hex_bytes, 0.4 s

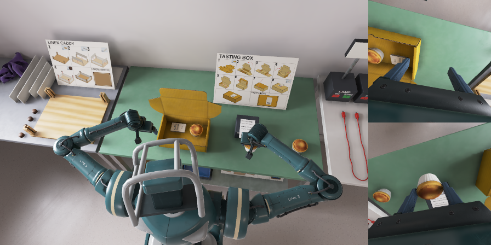R 223 1075 482, 5 98 21, -98 1 19, 63. L -299 1074 579, 4 98 21, -98 1 19, 97. Base. Camera 1220, -8 86 50, 100 9 0

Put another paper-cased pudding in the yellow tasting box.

8008008008008008006FE8008008008008008001E07F3A2C7FA
